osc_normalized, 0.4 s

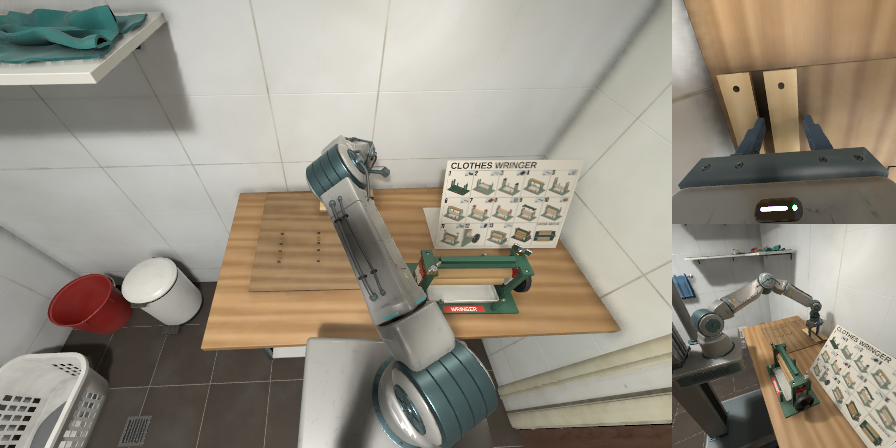R 695 90 830, 1 0 -100, -100 -5 -1, 54. Base. Camera -1 152 1567, 62 1 -78, 2 -100 0

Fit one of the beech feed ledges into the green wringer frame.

[0.003, 0.003, -0.089, -0.002, 0.005, 0.000, 0.01, 0.000, 0.000, 0.000]
